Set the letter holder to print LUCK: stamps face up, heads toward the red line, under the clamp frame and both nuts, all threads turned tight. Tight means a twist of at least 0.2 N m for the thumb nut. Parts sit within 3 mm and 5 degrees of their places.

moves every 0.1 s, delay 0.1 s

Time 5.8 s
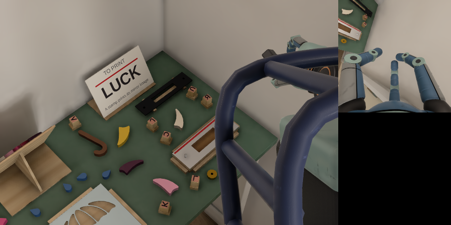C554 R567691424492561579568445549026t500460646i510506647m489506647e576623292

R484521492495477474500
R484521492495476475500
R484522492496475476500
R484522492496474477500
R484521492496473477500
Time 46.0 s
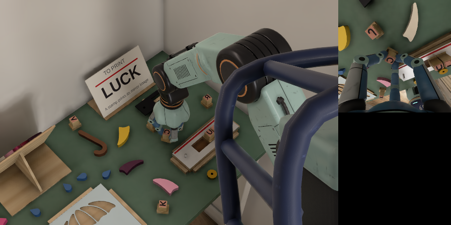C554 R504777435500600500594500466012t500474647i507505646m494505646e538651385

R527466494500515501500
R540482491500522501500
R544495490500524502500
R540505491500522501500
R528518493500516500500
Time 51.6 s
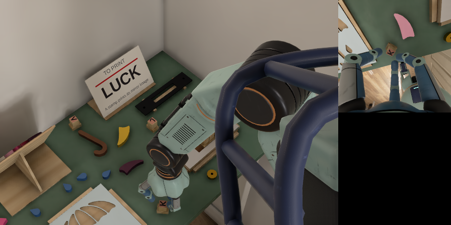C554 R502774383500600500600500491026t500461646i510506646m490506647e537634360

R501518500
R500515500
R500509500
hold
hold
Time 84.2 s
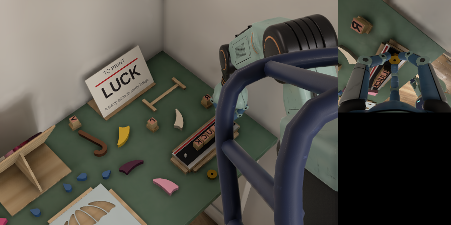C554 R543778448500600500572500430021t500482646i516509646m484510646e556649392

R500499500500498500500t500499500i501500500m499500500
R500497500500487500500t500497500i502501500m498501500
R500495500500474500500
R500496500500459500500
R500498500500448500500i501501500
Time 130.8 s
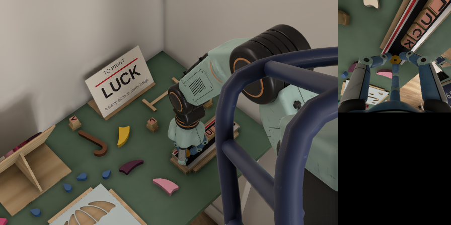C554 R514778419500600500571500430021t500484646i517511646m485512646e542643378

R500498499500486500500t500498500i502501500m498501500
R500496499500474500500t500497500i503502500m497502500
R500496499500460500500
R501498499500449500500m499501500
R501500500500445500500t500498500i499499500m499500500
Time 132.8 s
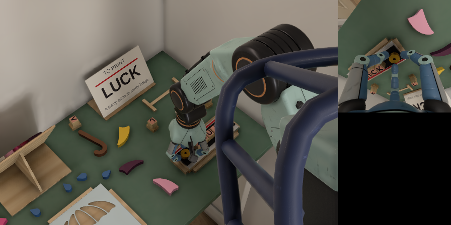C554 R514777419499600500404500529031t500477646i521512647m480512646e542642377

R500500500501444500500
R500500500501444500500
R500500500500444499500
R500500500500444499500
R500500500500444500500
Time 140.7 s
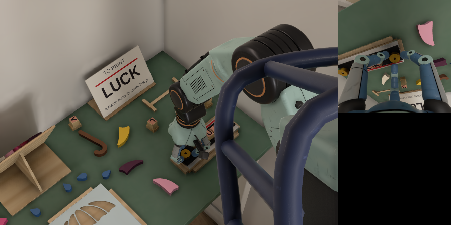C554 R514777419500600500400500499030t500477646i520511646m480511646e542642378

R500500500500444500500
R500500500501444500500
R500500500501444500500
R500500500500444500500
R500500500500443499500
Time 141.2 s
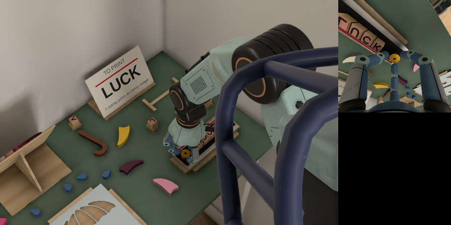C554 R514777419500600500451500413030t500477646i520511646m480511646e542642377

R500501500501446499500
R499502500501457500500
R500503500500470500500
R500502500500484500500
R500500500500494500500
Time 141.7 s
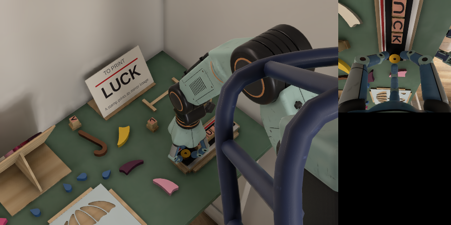C554 R514777419500600500535500406030t500477646i520511646m480511646e542643378

hold
hold
R500501500t500504500i496498500m503498500
hold
R501502500t500504500i496498500m504498500
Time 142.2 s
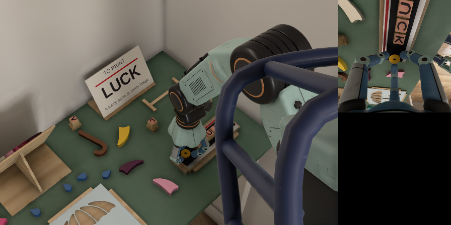C554 R514778419500600500540500408027t500479646i519511646m481510646e542643378

R501502500500503500500t500499500i499500500m500501500
R500501500500513500500t500503499i496497498m504498498
R500501500500526500500t500506497i492495496m508495496
R500500500500540500500t500508497i491495495m509495496
R500500500500551501500i491496496m508494496
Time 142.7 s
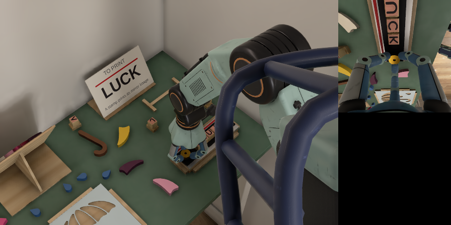C554 R514778419500600500513500401022t500481646i516509646m484510646e542643378

R500500501500556501500t500508497i491495496m509494496
R500500501499556500500t500508497i489495495m510492495
R500500500499556500500t500509496i488493494m511491494
R500500500500557500500
R500500500500557500500
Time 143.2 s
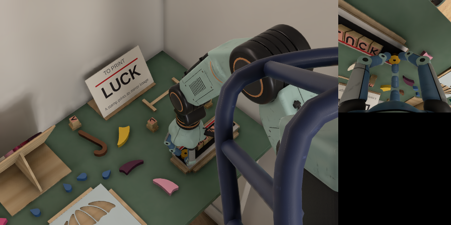C554 R514778419500600500416500446021t500482646i516509646m484510646e542643378

R500500500500556501500
R501500500500556501500
R501500500499556500500
R500500500499556500500
R500500500500557500500
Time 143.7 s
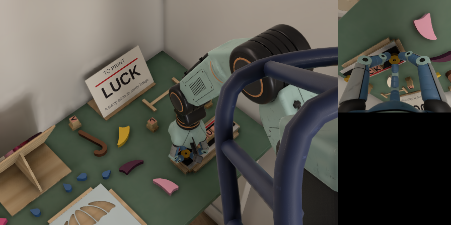C554 R514778419500600500407500537020t500482646i516509646m485510646e542643378

R500500500500557501500
R500500500500557501500
R500500500500556500500
R500500500500557500500
R500500500499556501500
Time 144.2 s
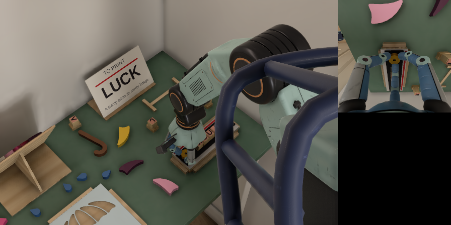C554 R514778419500600500486500599020t500482646i515509646m485510646e542643378

R500500500499557501500
R500500500500557501500
R500500500500556500500
R500500500500556500500i488494494m510490494
R500500500500556500500
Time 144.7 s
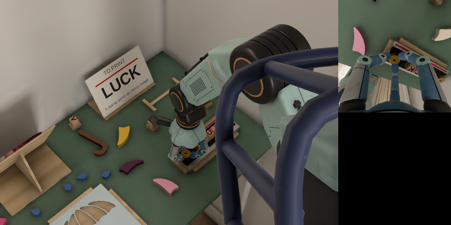C554 R514779419500600500580500560020t500482646i515509646m485510646e542643378

R500500500500556500500
R499500500500556501500
R499500500500556501500
R500500500500554500500
R500500500500544500500
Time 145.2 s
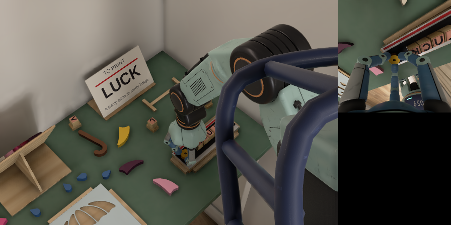C554 R514778419500600500592500462020t500481646i515509646m484510646e542643378

R500500500500531500500
R500500500500516500500
hold
hold
R500499500500500500500t500507497i492495496m508493496
R500499500500498500500t500502499i497498499m503498499
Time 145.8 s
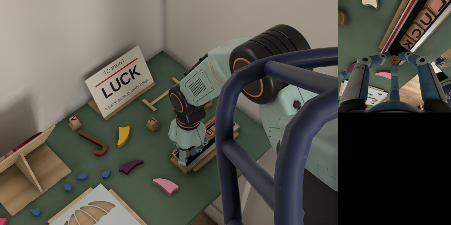C554 R514779419500600500572500430020t500481646i515509646m484509646e541643378

R500497500500487500500t500499500i501501500m499501500
R500495500500474500500t500497500i502501500m498501500
R500496500500460500500
R500498500500450500500
R500500500500445500500i502501500m499501500
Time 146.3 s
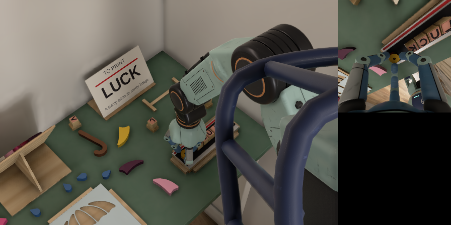C554 R514777419500600500595500469025t500478646i517510646m482510646e542642378

R500500500500443500500t500499500i503501500m498501500
R500500500500443499500
R500500500500444500500i502501501
R500500500500444500500m499501501
R500500500501445500500
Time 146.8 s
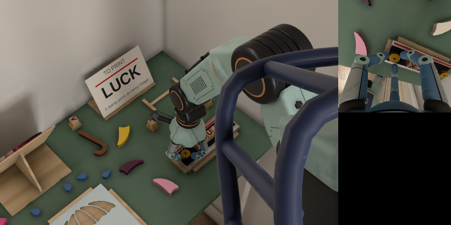C554 R514777419500600500574500567030t500477646i520512646m480511646e542643378

R500500500500444500500
R500500500500444500500
R500500500500443500500
R500500500500444499500
R500500500501444499500
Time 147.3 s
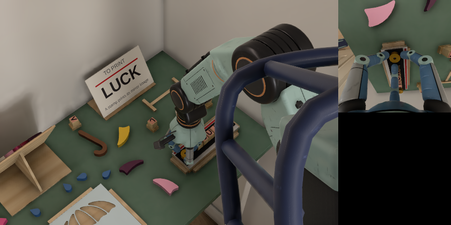C554 R514777419500600500478500598031t500477646i520512647m480512647e542642378

R499500500501444500500
R500500500500443500500
R500500500500444499500
R500500500500444499500
R500500500500444500500
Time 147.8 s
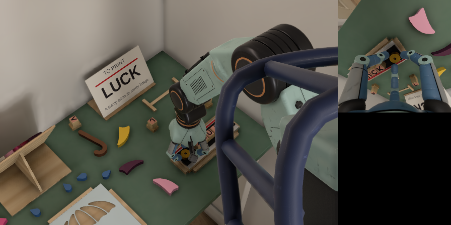C554 R514777419500600500405500530031t500477646i520512647m480512647e542643378

R500500500500443500500
R500500500500444500500
R500500500500444500500
R500500500501444500500
R500500500501444500500
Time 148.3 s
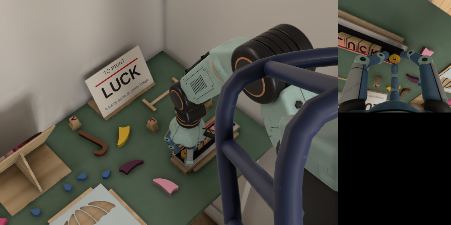C554 R514777419500600499427499432031t500477646i520512647m480512647e542643378

R500500500501443499500
R500501500500443499500
R500501500500447500500
R500502500500457500500
R500502500500469500500
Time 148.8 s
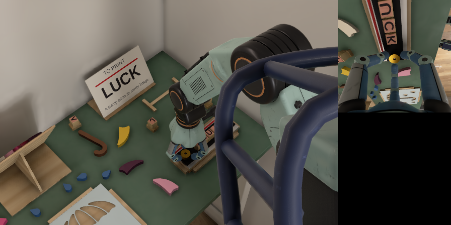C554 R514777419500600500519500402031t500477646i520512647m480512647e542643378

R500502500500484500500
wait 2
R500500500500500500500
hold
Rt500504501i495497500m505497500
hold
R500501500t500504501i495497500m505497500
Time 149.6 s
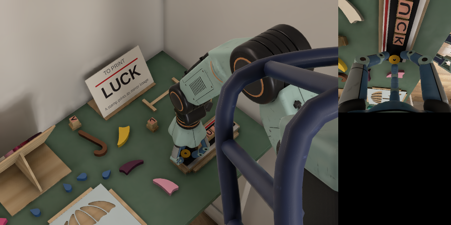C554 R514778419500600500539500408027t500479647i518511647m481511647e542643378

Rt500501498i498498498m503498498
R500501500500502500500t500505497i493496496m507496496
R500501500500513500500t500509496i490494494m511493494
R500501500500526500500t500510496i489494494m512493494
R500500500500539500500i488494494m511492494
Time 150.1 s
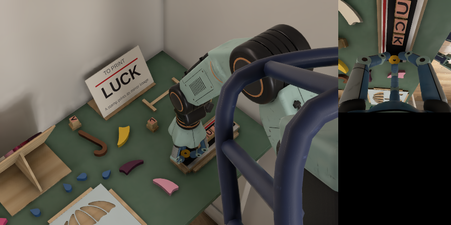C554 R514778419500600500532500405021t500481646i516509646m484510646e542643378

R500500500500548500500
R500500500500552500500i488495494
R500500500500553500500
R500500500500552500500
R500500500500553501500
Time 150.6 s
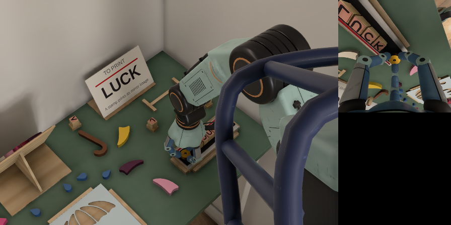C554 R514779419500600500440500420021t500481646i516508646m484510646e541643378

R500500500500554501500
R500500500499553500500
R500500500499553500500i487496494m511491493
R500500500500553500500
R500500500500553501500
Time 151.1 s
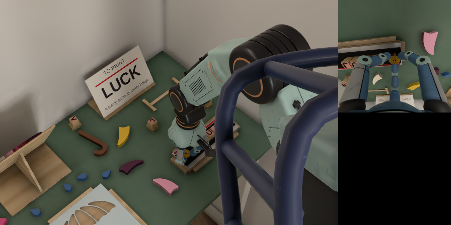C554 R514779419500600500400500496020t500482646i516508646m485510646e541643378

R500500500500552501500
R500500500500542500500
R500500500500530500500
R500500500500515500500
R501500500500505500500
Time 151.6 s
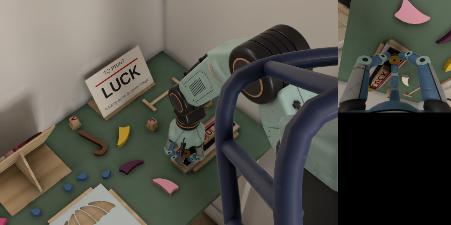C554 R514779419500600500429500571020t500482646i516509646m484510646e541643378

hold
hold
hold
Rt500504498i494498497m506495497
R500499500500498500500t500499500i499500500m501500500
R500497500500487500500t500498500i502501500m498501500
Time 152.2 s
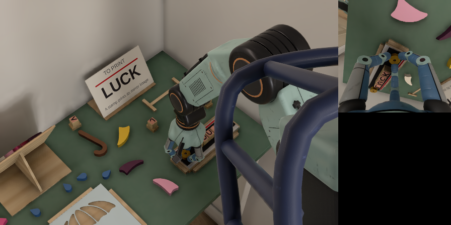C554 R514779419500600500432500574021t500481646i516509646m484510646e541643378

R500495500500474500500t500497500i502501500m498501500
R500496500500461500500
R500498500500452500500t500499500
R500500501500448500500i501501500m499501500
R500500500500447500500t500499500i502501500m498501500
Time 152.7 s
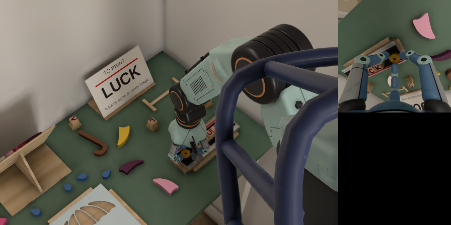C554 R514777419500600500402500518026t500478646i518510646m482511646e542643378

R500500500500447499500
R500500500501447499500t500499501i502501501
R500500500501447500500
R500500500500447500500
R500500500500447500500
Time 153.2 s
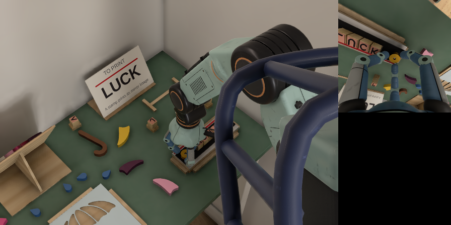C554 R514777419500600500431500428030t500477647i521512647m480512646e542643378

R500500500500446500500
R500500500500447500500
R500501500501450499500
R500502500501459500500
R500503500500470500500
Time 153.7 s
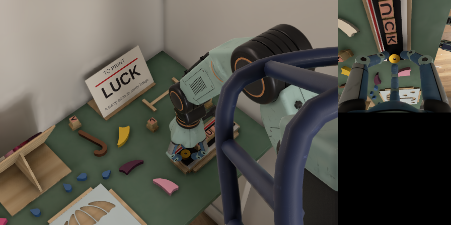C554 R514777419500600500520500402031t500477647i521512647m480512646e542643378

R500502500500484500500
hold
hold
hold
Rt500506500i495498500m503498501
R500501500
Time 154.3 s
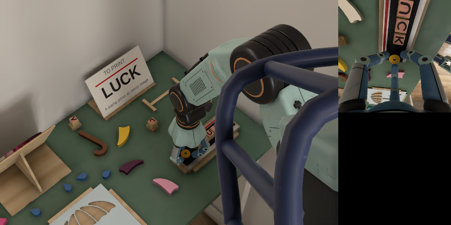C554 R514778419500600500539500408030t500477647i521512647m480512646e542643378

Ri495497500m504497500
R500502500t500502499i498499499m502498499
Rt500506497i494496496m506496496
R500501500500502500500t500509495i490494494m510494494
R500500500500513500500t500510495i489493494m511494494
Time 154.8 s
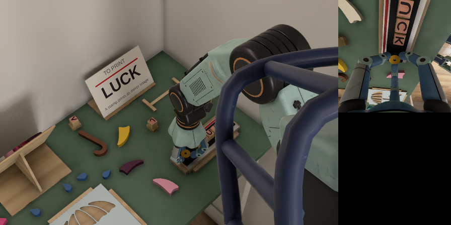C554 R514779419500600500538500407021t500482646i516510646m484510646e542643378

R500500500500525500500t500510495i488493494m511493494
R501500500500532500500
R501500500500534500500t500511495i487492493m511492494
R500500500499535500500
R500500500499535500500t500512494i486491492m514490492
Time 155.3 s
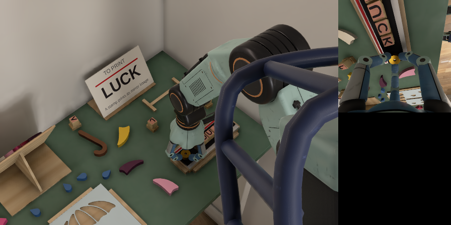C554 R514779419500600500489500401020t500482646i516510646m484510646e541643378

R500500500500535500500t500513494i485490491
R500499500500535500500t500514494i484490491m515489492
R500499500500536500500
R500500500500536500500
R500500500500535501500t500515492i483489489m516488490
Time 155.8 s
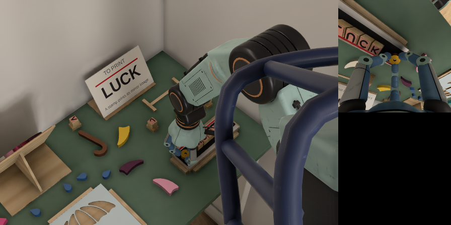C554 R514779419500600500430500428020t500483646i516510646m484510646e541644379

R500500500500535501500t500514493i483489491m515489491
R500500500500536500500i484489491
R500499500499535500500
R500500500499535500500
R500500500500536500500t500513494i485490491m514489492
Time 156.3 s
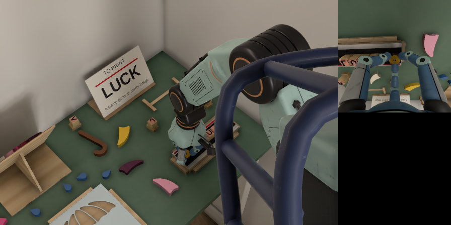C554 R514779419500600500400500493020t500483646i516509646m484510646e541644379

R500499500500535500500
R500500500500535501500m513490492
R500500500500535501500
R500499500500534500500i485490492
R500500500500531500500
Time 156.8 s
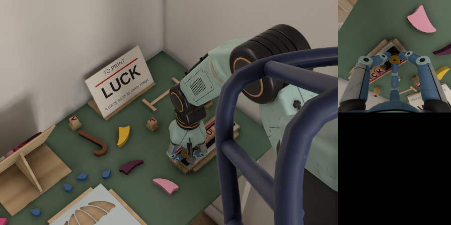C554 R514779419500600500414500550020t500483646i516509646m484510646e542643379

R500500500500526500500
R500499500500516500500
Rt500512494i486490492m512490493
hold
Rt500508496i491493495m507492496
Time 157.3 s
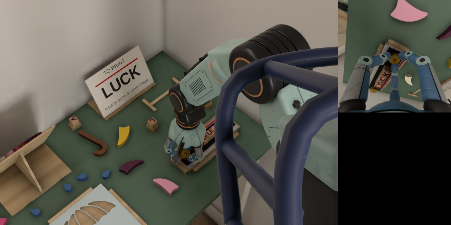C554 R514779419500600500433500574020t500482646i516509646m484510646e541644379

Rt500507497i493495496m505494497
Rt500503499i497498499m502498499
R500499500500498500500t500499500i501501500m500501500
R500497500500487500500t500497500i503502500m498502500
R500495500500474500500m498502500
R500496499500461500500
R500498500500452500500t500498500m499500500
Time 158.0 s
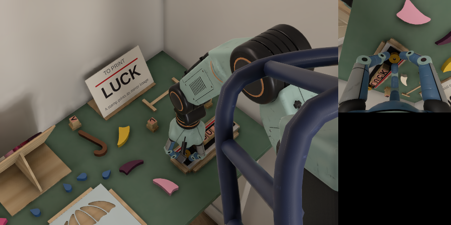C554 R514778419500600500420500560026t500479647i518511646m482511646e542643378

R500500500500449500500i501500500m499500500
R500500500500447500500m499500500
R500500500501447500500t500499500
R500500500501446500500i501501500m499500500
R500500500500447499500
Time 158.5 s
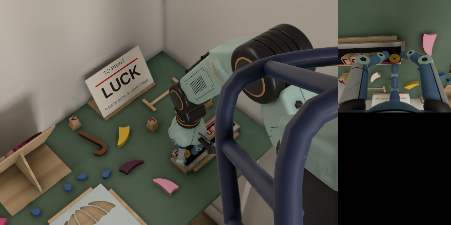C554 R514777419500600500405500470029t500477647i520511646m481512646e542643378

R500500500500447499500
R500500500500447500500
R500500500501447500500
R500500500501447500500
R500501500500448500500
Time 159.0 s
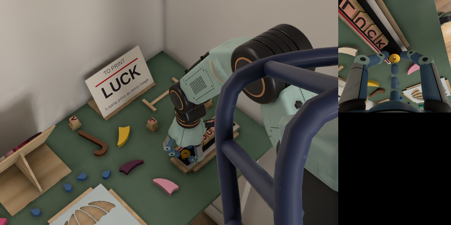C554 R514777419500600500473500404031t500477647i520512646m480511646e542643378

R500502500500458500500
R500503500500471500500
R500502500500484500500
hold
hold
